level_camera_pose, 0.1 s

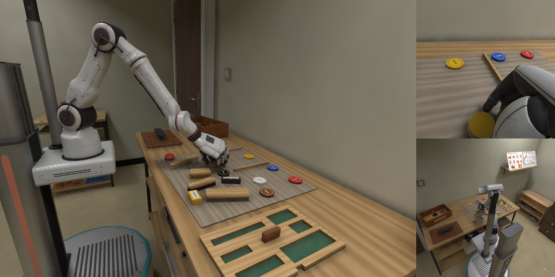R 40 409 956, 8 90 43, 98 0 -18, 38, tips 21 25 176, 22 107 178, 9 62 105, -14 57 94, -30 55 85. Base. Camera 440, 0 29 96, 100 -1 0
R510602489508590543598500482038t500500500i500500500m500500500r500500500l500500500 B500500500

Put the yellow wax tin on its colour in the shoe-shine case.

R510602489508590543598500482033t500505500i500495500
